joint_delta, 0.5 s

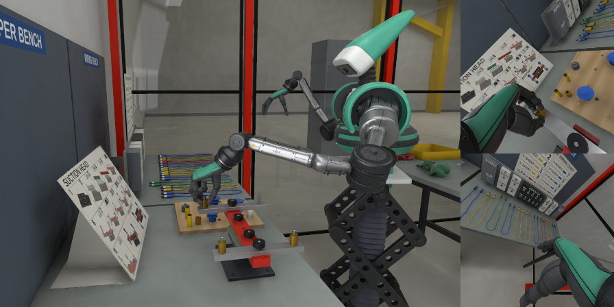R joints 17 55 38 114 63 -111 0, 377 -481 304, 0 0 -100, 100 0 0, 96, tips 15 -12 123, 21 106 124, 4 106 125, -13 107 122, -28 104 102. L joints 22 66 -12 99 64 -60 8, 528 404 117, 5 -3 -100, -99 12 -5, 8, tips 15 -36 123, 24 -60 125, 6 -59 125, -10 -43 56, -22 -42 51. Torso joints 312. Base. Camera 279 1348 463, 18 -96 -20, -98 -18 1

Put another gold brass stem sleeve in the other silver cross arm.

Rt500500500 L500500500500500500500503t500502500i500498500m500498501r500500500l501501501 B500500500
